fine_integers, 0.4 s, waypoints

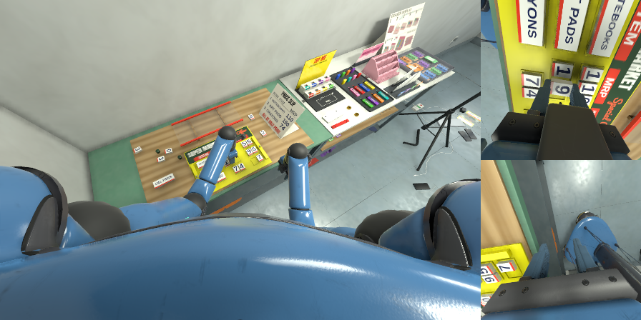R 410 -215 889, 0 0 -100, -86 -51 0, 47. L 492 70 880, 0 1 -100, 88 48 0, 39. Base. Camera 93 1 1667, 44 1 -90, 3 -100 0
41019,-21547,88852,-27295,15531,-38,4681,49193,6964,88023,-16024,-26969,-103,3881,0,0,0

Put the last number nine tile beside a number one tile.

41021,-21523,88853,-27296,15526,-45,4681,49285,6316,87249,-15691,-27214,14,2981,-7,12,-4
